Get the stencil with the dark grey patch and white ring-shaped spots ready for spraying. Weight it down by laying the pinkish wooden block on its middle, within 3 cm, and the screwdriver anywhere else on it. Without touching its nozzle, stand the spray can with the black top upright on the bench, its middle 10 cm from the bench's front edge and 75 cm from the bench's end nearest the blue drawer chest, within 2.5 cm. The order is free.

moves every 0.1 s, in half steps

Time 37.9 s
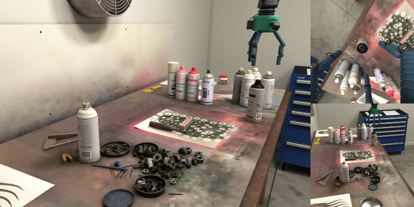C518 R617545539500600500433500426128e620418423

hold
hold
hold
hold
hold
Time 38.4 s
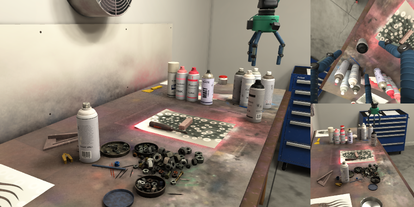C518 R616545539500600500433500426128e620418423

hold
hold
hold
hold
hold
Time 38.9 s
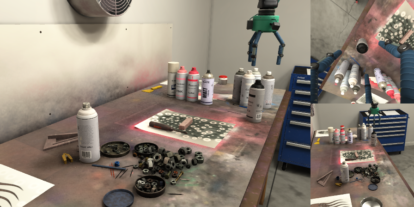C518 R616545539500600500433500426128e620418423

done
